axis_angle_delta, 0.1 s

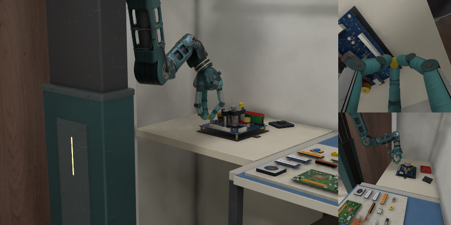R 422 27 74, 0 0 -100, -39 92 0, 10, tips 0 -14 152, 11 6 151, -11 6 151. Base. Camera -990 -1037 496, 73 64 -23, 66 -75 -1

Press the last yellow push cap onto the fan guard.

position: 3.8 -1.9 3.7; rotation: -0.04 0.10 -0.99 4.5; gripper: 0.0; thumb: 0.0 0.9 -0.5; index: -1.2 -0.7 -0.7; middle: 1.2 -0.7 -0.7
